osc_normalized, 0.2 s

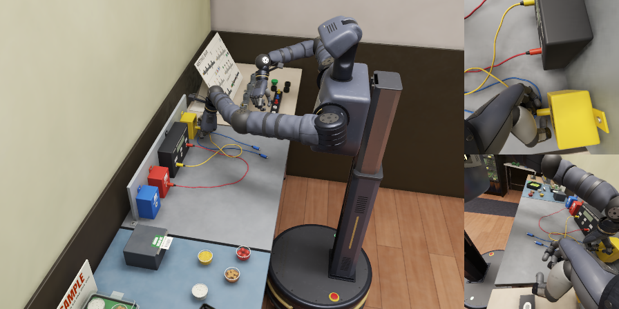R 339 -238 979, -38 15 -91, 37 93 0, 14, tips 17 26 107, 17 68 107, 6 44 74, -10 40 66, -21 39 60. L 639 -133 895, 49 -48 -72, 21 -74 64, 13, tips 17 -27 106, 17 -67 108, 6 -44 74, -10 -40 66, -21 -39 59. Base. Camera 144 1410 1985, 17 -77 -61, -98 -21 0

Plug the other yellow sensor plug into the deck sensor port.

[0.000, 0.000, 0.000, 0.000, 0.000, 0.000, 0.70, 0.000, 0.000, 0.000, 0.000, 0.000, 0.000, 0.000, 0.000, 0.000, 0.000, 0.000, 0.000, 0.000, 0.000, 0.000, -0.006, -0.002, 0.000, 0.000, 0.000, 0.000, 0.75, 0.001, -0.011, 0.002, 0.005, 0.012, -0.005, 0.000, 0.000, 0.000, 0.000, 0.000, 0.000, 0.000, 0.000, 0.000, 0.000, 0.000, 0.000]
